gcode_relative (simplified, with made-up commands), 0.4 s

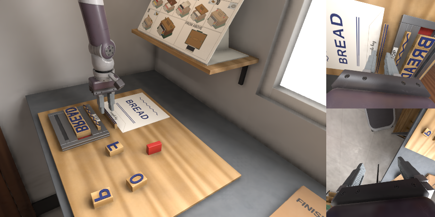R 346 -51 286, 0 0 -100, 0 100 0, 94. L 123 537 55, -1 -1 -100, -53 -85 1, 26. Base. Camera 569 -28 514, -31 78 -54, 91 40 6

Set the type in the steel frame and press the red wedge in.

T2 G91 G1 X-0.5 Y-0.3 Z-16.1
